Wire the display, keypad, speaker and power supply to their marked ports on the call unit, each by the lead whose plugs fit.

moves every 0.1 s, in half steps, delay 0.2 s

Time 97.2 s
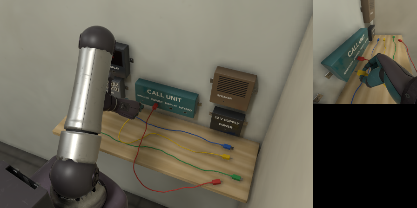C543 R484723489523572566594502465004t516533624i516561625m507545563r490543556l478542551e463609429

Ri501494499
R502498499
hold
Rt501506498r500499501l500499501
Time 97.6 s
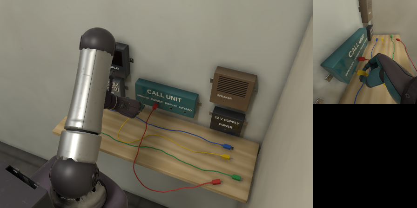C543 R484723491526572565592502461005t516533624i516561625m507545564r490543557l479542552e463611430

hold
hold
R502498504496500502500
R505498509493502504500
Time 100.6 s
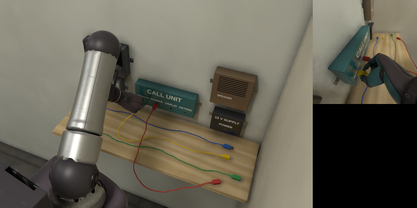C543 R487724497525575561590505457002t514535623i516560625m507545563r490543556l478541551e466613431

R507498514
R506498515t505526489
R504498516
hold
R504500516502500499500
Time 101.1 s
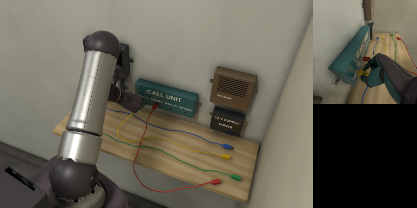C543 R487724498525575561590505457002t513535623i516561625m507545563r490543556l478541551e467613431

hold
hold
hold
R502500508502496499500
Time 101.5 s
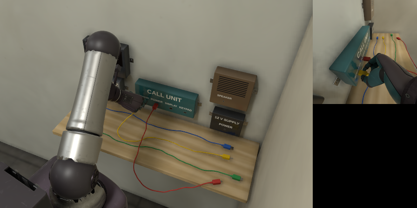C543 R487724498526575561590505456002t512536623i516561625m507545563r490543556l478541551e467614431

R501500502501494497500
R501500497500492496500
R500498496500492496500t504520492i503478491
Rt501507498i501492498
Rt499499500i500501500
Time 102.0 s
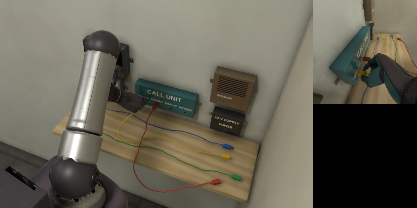C543 R487724498525575561591503458002t513536623i516561625m507545563r490543556l478541551e466613431

Rt499497500i500503500
R502500499t499496500i500505500
Rt501492500i500506500m500501503r500498503l501499504
Rt502493501m500499505r500498507l501499503
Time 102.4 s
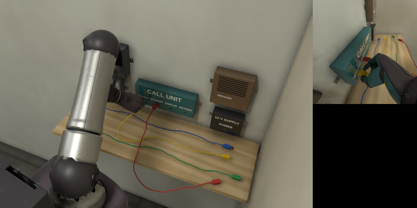C543 R487723498525575562592502460006t512533623i515564625m507545563r490543556l478541551e466613431

Ri500502500m500500506r500500505l501498506
Rt502498501m499500506r500500502l500500503
Ri500499500m499500505r500500502l500500503
Rt501500500m500499504l500500502
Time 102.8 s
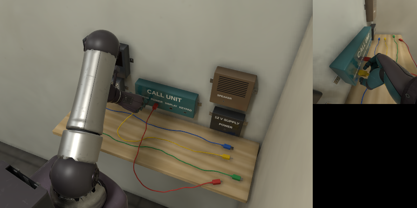C543 R487724498525575562592502460015t513526624i515569626m507544567r490541561l478540554e466613431

Rm500499503r500500502
Rm500500502r500500502
Rl501500501
hold
R500496496r500499501
R498492492
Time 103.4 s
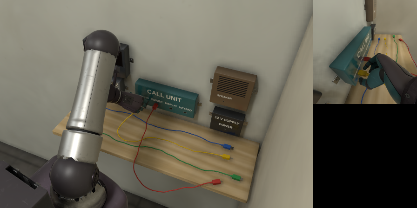C543 R487724498525575562592502460016t515525624i515569626m506543574r490541565l479540559e466613431

R492484484499498498500r500499501
R486476473499492498500
R470470468500482500500
R449470468502472499500
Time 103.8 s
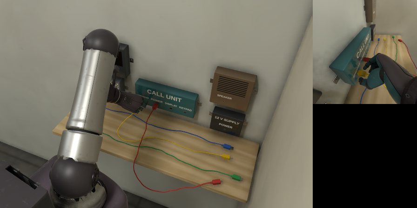C543 R486723497525575562592502460016t515525624i515569626m506544574r490540566l479540559e466612430

R422478476503460501500
R395492490502448499500
R376506505502440499500
R362518516504436498500
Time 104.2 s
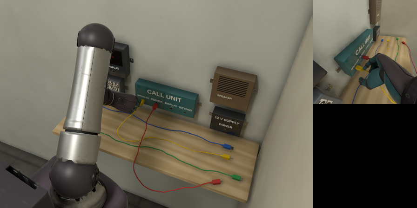C543 R476718492514574566597502478016t515525624i515569626m506544574r490540566l479540559e463605426

R361528524504436500500
R371536530504438500500
R393544536503440501500
R418552546503444501500
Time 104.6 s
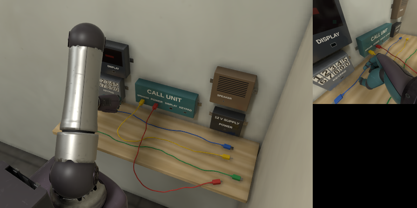C543 R452721495489573567599501514016t515525624i515569626m506544574r490540566l479540559e457606427

R447558550503450501500
R472560551503458501500
R491554543502468499500
R501540531502476499500
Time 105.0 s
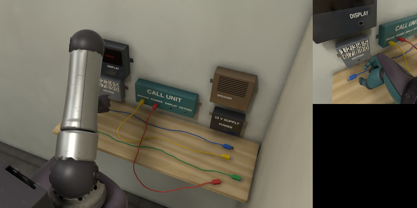C543 R438730503469572562589501545016t515525624i515569626m506544574r490540566l479540559e455613432

R504524520502486499500
hold
R503504501
hold
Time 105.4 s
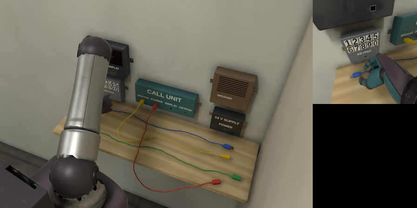C543 R436737509461572557583500556016t515525624i515569626m506544574r490540566l479540559e459621436

hold
hold
R498502505
R494508514
R490518528
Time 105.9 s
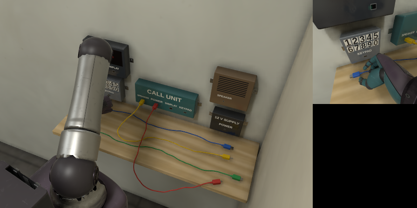C543 R437738509461572557582500557016t515525624i515569626m506544574r490540566l479540559e459622437

R486526534
R487532532499502503500
R488532524t500501500i500499500
R493526513t500506499i500494499m500500499r500500499
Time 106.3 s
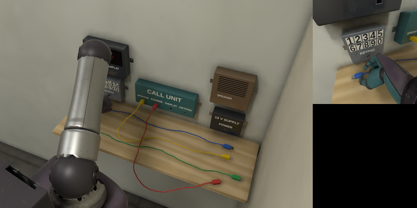C543 R435741513461572557582500557016t515525624i515569626m506544574r490540566l479540559e458626438

R495518507t500501500i500499500m500500501r500501500
R498510501i499500500m500500501
Rm500500501r500500501
hold
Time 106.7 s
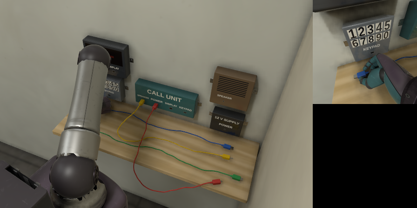C543 R434746517460572557583501556011t515529624i515565625m506543574r490540566l479540559e456631441

Rt499504500i500496500
hold
Ri500495500
Rt499505500i500494500
Rt499501500i500498500
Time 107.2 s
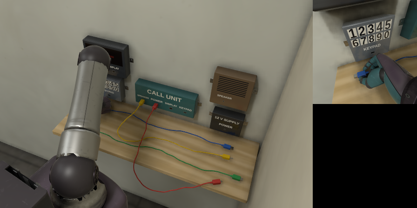C543 R434746517461571558583501556010t516530624i515565626m506543575r490540566l479540559e456632441

R498504496t500506498i501494498m500500499r500500499
Rt501511496i502489496m500500497r500500497l500500498
Rt501514495i502486495
Rt500513496m500500497r500500497l501500497
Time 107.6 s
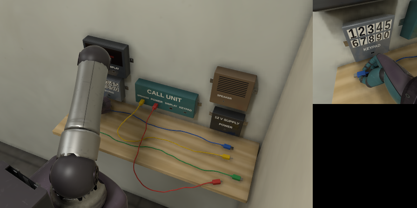C543 R434746517461571558583500556008t516531625i516563626m506543575r490540566l479540559e456632441

Rm500500497r500500497
Rm500500497l501500498
Rm500500497r500500497l500500498
hold
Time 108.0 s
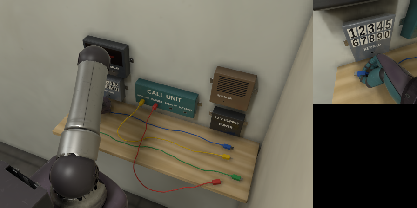C543 R434746517461572558583501556004t516533624i516561625m506544570r491540562l479540556e456632441

Rm500500497r500500497l500500498
hold
R499498494m500500497r499501498l500501498
R497492490
R495480482500504500500m500500497r499501498
R490460473500512500500t500508498i501492498m500501498r500501499l500501499
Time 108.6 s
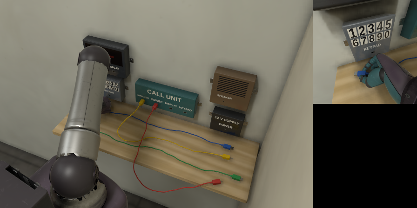C543 R434746517461572558583501556004t516533624i516561625m507544565r490540558l479540552e456632441

R488436461500524500500t499504499i500496499r500502499
R488414447500538500500m500501501
R496396437501552502500t500506498i501494498m500500501
R505384432501564502500t500508498i501492498
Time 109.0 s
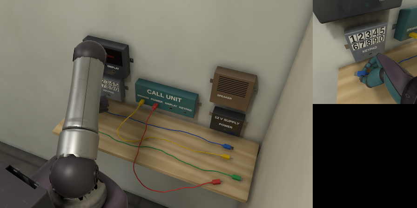C543 R432739513465572561587501549006t516532624i515561625m507545563r490542557l478542551e454626439

R516376433501570502500t501509497i502491497m500500499
R525374437500574500500t501511497i502489497
R536372449498574501500t501512496i502488496r500501499
R546376462499574503500
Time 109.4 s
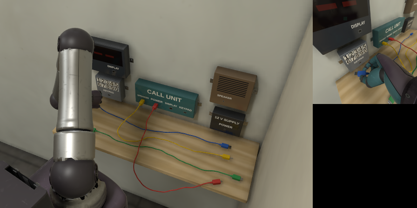C543 R433722504485571569598502520005t515533624i516561625m507545564r490542557l478542551e448612431

R554386483499574503500t501513496i502487496
R558406503499570503500
R552432522499564503500
R545460535499554503500
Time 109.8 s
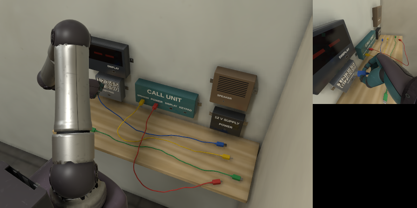C543 R443699497517571568596503472005t516533624i516561625m507545563r490543556l478542551e448602423

R535482536500540500500
R523496531500528500500t501508498i501492497
R513500520502516499500t501505499i500495499
R507500510m500500501r500500501
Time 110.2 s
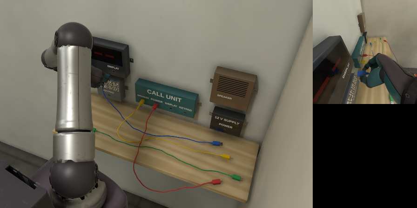C543 R451693503536572560584504445005t516533624i516561625m507545563r490543556l478542551e449605426

Rm500500502r500499501l500500501
R502498499
hold
hold
